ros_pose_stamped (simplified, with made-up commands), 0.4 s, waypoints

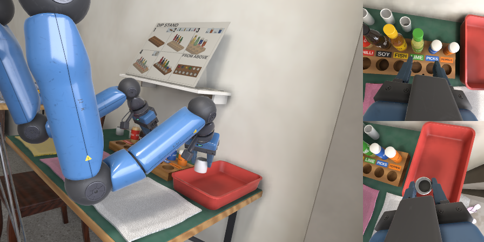R 551 -244 115, 55 25 -80, 42 -91 0, 42. L 563 5 121, 60 -5 -80, -8 -100 0, 54. Base. Camera -108 -700 384, 74 64 -19, 67 -73 15
right_pose: {position: {x: 0.5514, y: -0.2439, z: 0.1153}, orientation: {x: -0.926, y: -0.203, z: -0.310, w: 0.069}}
right_gripper: {position: 0.0425}
left_pose: {position: {x: 0.5628, y: 0.0049, z: 0.1213}, orientation: {x: 0.947, y: -0.039, z: 0.317, w: 0.014}}
left_gripper: {position: 0.0544}
base: {forward: 0.0000, left: 0.0000, turn_left: 0.000}

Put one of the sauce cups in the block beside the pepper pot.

right_pose: {position: {x: 0.5537, y: -0.1692, z: 0.1125}, orientation: {x: -0.943, y: -0.104, z: -0.314, w: 0.035}}
right_gripper: {position: 0.0387}
left_pose: {position: {x: 0.5645, y: 0.1649, z: 0.1209}, orientation: {x: 0.950, y: 0.011, z: 0.313, w: -0.001}}
left_gripper: {position: 0.0574}
base: {forward: 0.0001, left: 0.0000, turn_left: 0.000}
